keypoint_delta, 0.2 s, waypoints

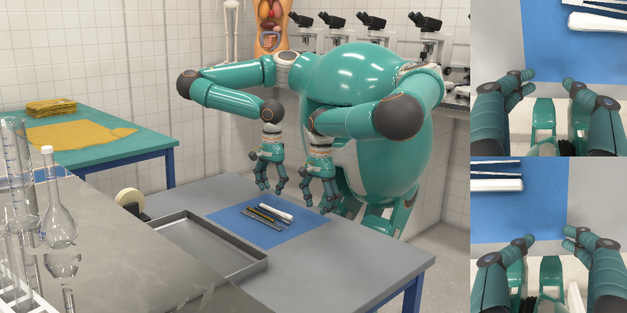R 106 522 1278, 1 100 1, -64 0 77, 39, tips 0 -29 145, 12 27 146, -12 27 146. L 223 521 1142, 0 100 0, -64 0 77, 39, tips 0 29 145, 12 -27 146, -12 -27 146. Base. Camera 556, 0 31 95, 100 1 0

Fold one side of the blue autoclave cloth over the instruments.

R508505497502499495497500502t500500500i500501500m500501500 L498502502500501503507500497t500500500i500499500m500499500
